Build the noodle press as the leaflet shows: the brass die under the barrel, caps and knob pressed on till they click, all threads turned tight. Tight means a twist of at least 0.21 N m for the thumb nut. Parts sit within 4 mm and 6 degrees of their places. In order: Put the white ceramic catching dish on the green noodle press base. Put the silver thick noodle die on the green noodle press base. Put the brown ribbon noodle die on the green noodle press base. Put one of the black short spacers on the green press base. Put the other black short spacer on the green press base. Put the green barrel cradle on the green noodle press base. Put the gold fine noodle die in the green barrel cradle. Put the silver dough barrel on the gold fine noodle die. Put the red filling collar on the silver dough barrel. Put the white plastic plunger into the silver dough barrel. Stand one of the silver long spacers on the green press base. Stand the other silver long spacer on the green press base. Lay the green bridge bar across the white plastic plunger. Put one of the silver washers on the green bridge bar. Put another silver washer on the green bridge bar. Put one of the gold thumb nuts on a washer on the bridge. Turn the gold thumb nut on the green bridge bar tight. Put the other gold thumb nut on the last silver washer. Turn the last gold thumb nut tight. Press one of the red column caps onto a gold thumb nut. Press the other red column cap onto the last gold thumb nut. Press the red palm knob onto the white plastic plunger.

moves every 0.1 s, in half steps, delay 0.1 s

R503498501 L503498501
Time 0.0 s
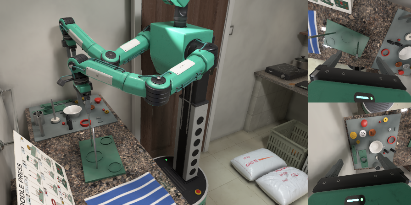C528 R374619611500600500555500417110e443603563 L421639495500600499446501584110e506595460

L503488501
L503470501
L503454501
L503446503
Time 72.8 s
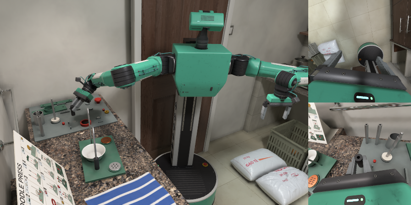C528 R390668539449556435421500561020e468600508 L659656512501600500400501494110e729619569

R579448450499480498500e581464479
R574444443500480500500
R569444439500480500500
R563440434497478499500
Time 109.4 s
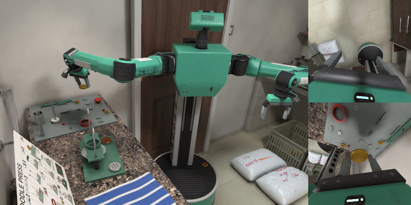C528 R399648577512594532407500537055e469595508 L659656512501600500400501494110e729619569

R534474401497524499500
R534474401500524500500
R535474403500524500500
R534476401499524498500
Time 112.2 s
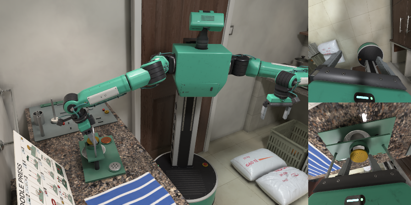C528 R434670476532594513464500593055e500592500 L659656512501600500400501494110e729619569

hold
hold
R499496503
hold
hold
R499498503
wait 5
R499500503
R499504503
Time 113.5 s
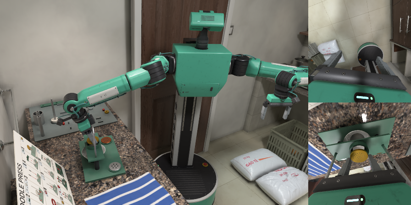C528 R434669476532594513464500593055e500592500 L659656512501600500400501494110e729619569

R499506503
R499508503
R499508503
R499506504
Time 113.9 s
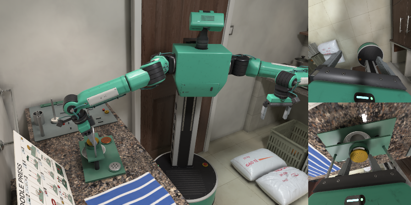C528 R434671476532594513464500593055e500593500 L659656512501600500400501494110e729619569

R501506504
R501506502
R501506502
R499506503
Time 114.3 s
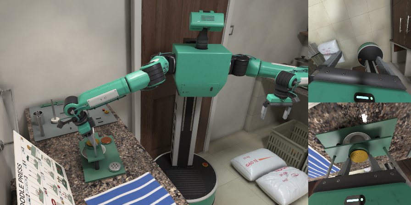C528 R434673476532594513464500593055e500594500 L659656512501600500400501494110e729619569

R499498503
hold
hold
hold
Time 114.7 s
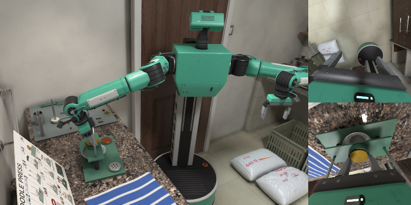C528 R434673476532594513464500593055e499594500 L659657512501600500400501494110e729619569

hold
hold
R501498502500500500527
hold
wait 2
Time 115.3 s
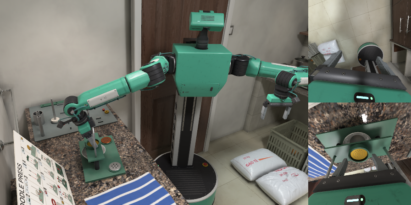C528 R434673476532594513464500593082e499594500 L659656512501600500400501494110e729619569

R499488503
R499468503
R499444503
R501424502
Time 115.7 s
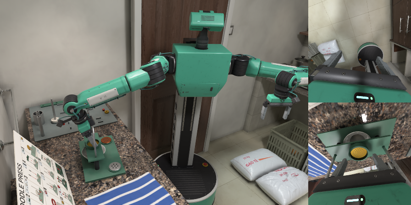C528 R434670476532594513464500593082e500593500 L659656512501600500400501494110e729619569

R501408502
R501398502
R497392505500498500500
R490392509498496501500
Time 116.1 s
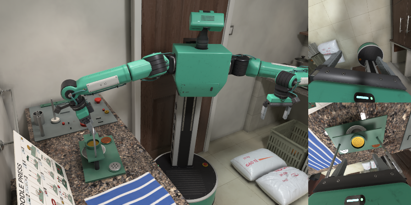C528 R434651476532594513464500593082e501583503 L659657512501600500400501494110e729619569

R470416524497490505500
R439458546497478509500
R417494562495470512500e459488511
R408516567492468513500
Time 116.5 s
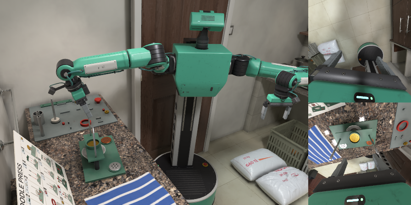C528 R427634482527595513456500590082e499575506 L659657512501600500400501494110e729619569

R408526569492468513500
R410526568492468513500
R412524565490468514500
R412524567489468512500
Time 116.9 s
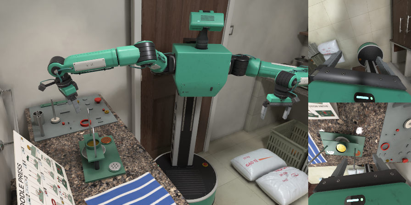C528 R407638496514598512435500576082e489574509 L659656512501600500400501494110e729619569

R412526565489468512500
R412526565487468511500
R413524565487468511500
R413524565487470511500
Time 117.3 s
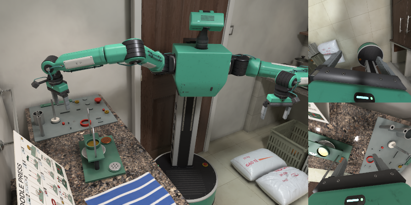C528 R387644509504600505419501558082e476572514 L659656512501600500400501494110e729619569

R413524563486470509500
R415524562485468507500
R415524562485468507500
R415522562485468507500
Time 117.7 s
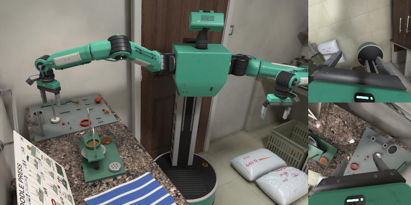C528 R368650523499600495407501537082e458571524 L659656512501600500400501494110e729619569

R417522564485468505500
R417522564483468505500
R420528561484470503500
R426538557486472502500
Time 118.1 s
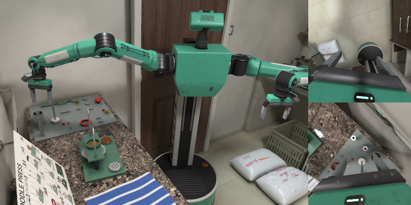C528 R349656536498599483401500513082e439575541 L659656512501600500400501494110e729619569

R443550545488478502500
R467562527492486500500
R487560512
R499548504
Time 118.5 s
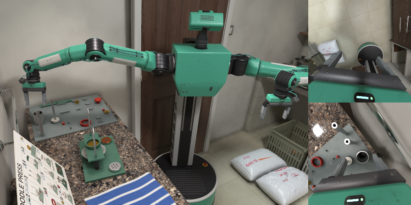C528 R336667546502597475400501496082e424587556 L658656512501600500400501494110e729619569

R503528501499500503500
hold
R501500504
hold
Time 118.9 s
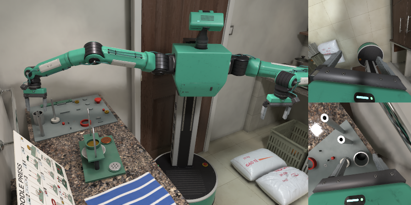C528 R336675546501597474400500496082e423590557 L659656512501600500400501494110e729619569

hold
hold
hold
R504496501
hold
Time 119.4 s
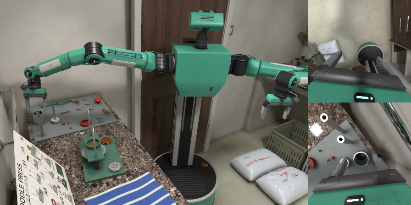C528 R336675546501597474400500496082e423590557 L659656512501600500400501494110e729619569

hold
R503496503
hold
R503500503
R500512506
R497528509
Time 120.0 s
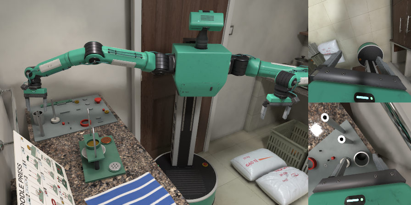C528 R336676546501597474400500496082e422591557 L659656512501600500400501494110e729619569

R497542509
R498548507
R500544506
R501530504
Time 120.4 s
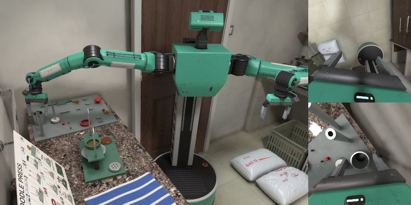C528 R335685547501597474400500496082e420595559 L659656512501600500400501494110e729619569

R503514501
hold
hold
hold
R503496501500500500460
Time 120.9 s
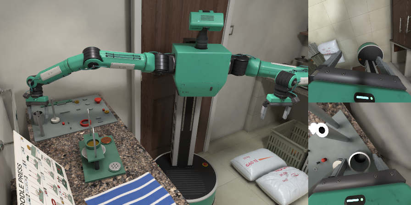C528 R335688547501597474400500496082e420598560 L659656512501600500400501494110e729619569

R503496501500500500460
R503498503500500500460
R503498503500500500460
R503498503500500500490
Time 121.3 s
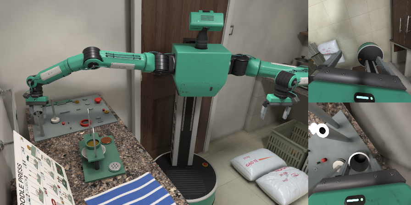C528 R335688547501597474400500496056e420598560 L659656512501600500400501494110e729619569

R501498502500500500490
R501498502500500500490
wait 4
R503478501
R503454501
